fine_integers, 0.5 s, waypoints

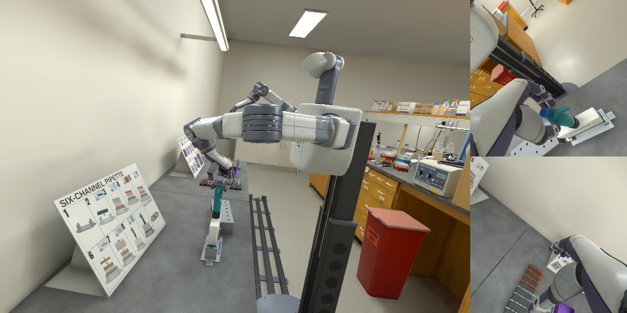R 376 -409 462, 0 0 -100, 100 0 0, 96, tips 15 -12 123, 21 106 124, 4 106 125, -13 107 122, -28 104 102. L 444 185 258, 2 -1 -100, 100 -1 2, 30, tips 16 -24 124, 25 -70 125, 6 -70 125, -10 -43 56, -22 -41 51. Base. Camera 434 1026 565, -4 -98 -22, -99 2 12
37629,-40899,46221,22211,22216,7,9600,1493,-1202,12307,2112,10564,12424,394,10632,12533,-1255,10668,12163,-2815,10435,10223,44424,18473,25807,22243,21949,124,3035,1596,-2439,12443,2453,-6978,12530,602,-6971,12508,-1017,-4259,5620,-2170,-4140,5131,0,0,0

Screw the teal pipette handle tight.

37588,-40889,46206,22211,22212,5,9600,1492,-1200,12307,2113,10562,12425,393,10631,12533,-1256,10666,12164,-2815,10434,10224,44534,18622,27357,7494,30364,174,3353,1496,-2239,12443,2353,-7078,12530,599,-7020,12511,-1012,-4025,6268,-2126,-3782,5753,-3,-5,-2
